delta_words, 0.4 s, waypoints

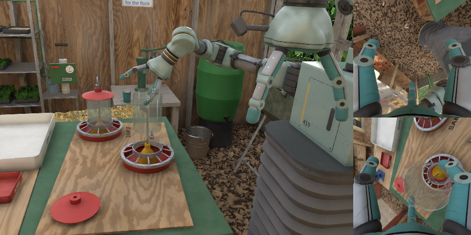R -116 316 1027, -61 79 1, 79 61 -1, 129, tips 0 -82 147, 60 33 146, -59 33 146. L 182 149 444, 0 100 0, -15 0 99, 142, tips 0 82 147, 71 -41 147, -71 -41 147. Base. Camera 616, 2 37 93, 100 -5 0

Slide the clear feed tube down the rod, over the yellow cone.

R right 1 down 72 near 1 tipaway 0 close 15t500501500i484496502m516496502 L right 0 tipaway 0 B500500500
